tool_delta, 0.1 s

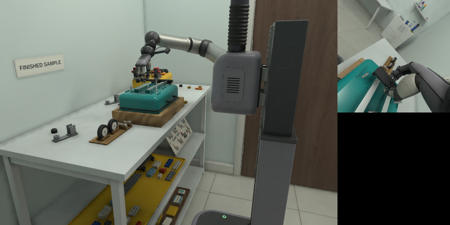R -111 204 1118, 1 100 -1, -46 0 -89, 19, tips 12 22 104, 20 54 105, 6 53 106, -8 35 47. Base. Camera 1153, 0 31 95, 100 1 0

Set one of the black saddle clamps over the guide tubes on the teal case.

R481453502500500482486t501518494i499493498m499490496r500499501
